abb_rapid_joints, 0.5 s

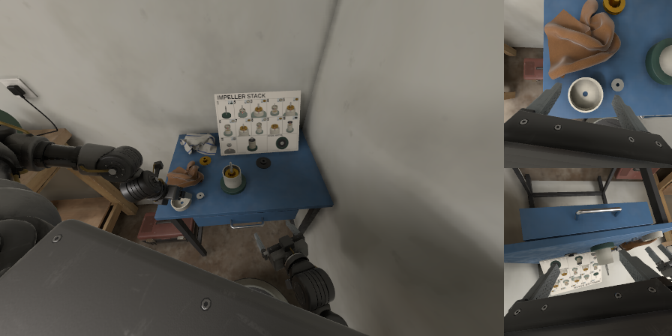R joints -24 -1 -32 130 -5 -49 -13, 346 19 870, 67 57 -47, -65 76 0, 110. L joints 85 75 -120 137 -52 -48 -32, 368 418 869, 42 8 -91, 18 -98 0, 94. Torso joints 766. Base. Head 18 50. Camera 123 24 1457, 61 20 -77, 31 -95 0
T_ROB_R: MoveAbsJ [-24.4,-0.5,-31.9,130.0,-5.2,-48.8,-12.5], vmax, fine, tool0;
T_ROB_R: g_MoveTo 110.0;
T_ROB_L: MoveAbsJ [85.3,75.1,-119.9,136.8,-51.5,-47.5,-32.0], vmax, fine, tool0;
T_ROB_L: g_MoveTo 93.7;
Set_torso [765.6];
Set_base [0.0,0.0,0.0];
Set_head [17.9,50.1];

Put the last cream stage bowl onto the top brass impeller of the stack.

T_ROB_L: MoveAbsJ [82.2,75.0,-120.0,135.1,-47.1,-48.8,-35.7], vmax, fine, tool0;
Set_base [0.1,0.0,0.0];
